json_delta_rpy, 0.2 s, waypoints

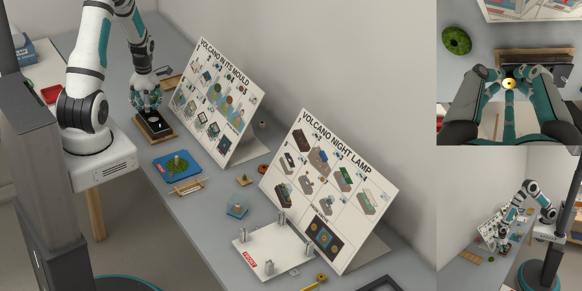R 409 331 928, 0 0 -100, -86 -51 0, 35, tips 0 -25 147, 25 -8 147, 15 20 146, -15 21 147, -25 -8 147. Base. Camera -352 -1268 2196, 43 64 -64, 83 -55 0

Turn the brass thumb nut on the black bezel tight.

{"arm": {"position": {"x": -0.4, "y": 0.7, "z": -1.6}, "rotation": {"roll": 0.0, "pitch": 0.0, "yaw": -0.1}, "grip": 0.18, "thumb": {"thumb_x": 0.0, "thumb_y": 4.0, "thumb_z": 0.0}, "index": {"index_x": -4.0, "index_y": 1.5, "index_z": 0.0}, "middle": {"middle_x": -1.5, "middle_y": -2.5, "middle_z": 1.0}, "ring": {"ring_x": 2.5, "ring_y": -4.0, "ring_z": 0.0}, "little": {"little_x": 4.0, "little_y": 1.0, "little_z": 0.0}}, "base": {"forward": -0.1, "left": 0.1, "turn_left": 0.0}}
